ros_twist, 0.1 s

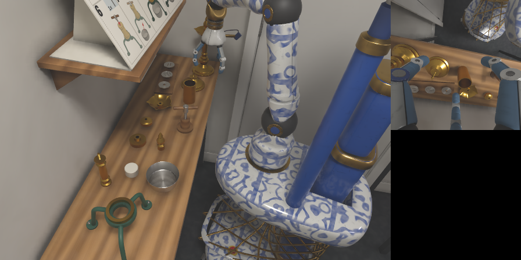R 379 -227 168, -2 0 -100, 9 100 0, 109, tips 0 -65 147, 53 31 147, -53 31 147. Base. Camera 55 755 773, 26 -68 -69, -92 -40 5

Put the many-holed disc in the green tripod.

twist: {linear: {x: 0.208, y: -0.050, z: -0.110}, angular: {x: 0.07, y: -0.01, z: -0.06}}
gripper: {position: 0.094}
thumb: {thumb_x: 0.000, thumb_y: 0.025, thumb_z: 0.000}
index: {index_x: -0.028, index_y: -0.016, index_z: 0.000}
middle: {middle_x: 0.028, middle_y: -0.016, middle_z: 0.000}
cmd_vel: {linear: {x: 0.000, y: 0.000}, angular: {z: 0.00}}
